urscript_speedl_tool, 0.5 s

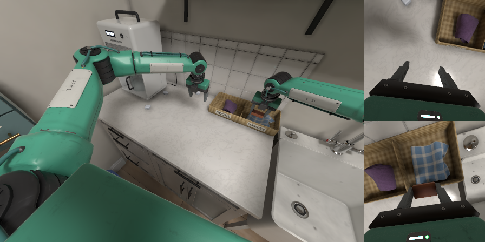R 419 458 504, 15 97 21, 80 1 -60, 59. L 91 412 584, 14 97 21, 84 0 -54, 80. Base. Head 22 46. Camera 575, 0 72 69, 100 0 0

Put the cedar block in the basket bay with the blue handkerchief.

speedl(in_tool([0.101, 0.039, 0.130, 0.03, 0.01, -0.12]), a=5) # right
rq_move(142) # right
speedl(in_tool([0.000, 0.001, 0.000, 0.00, 0.00, 0.00]), a=5) # left
rq_move(70) # left
set_base([0.000, 0.000, 0.000])
set_head([0.00, 0.00])
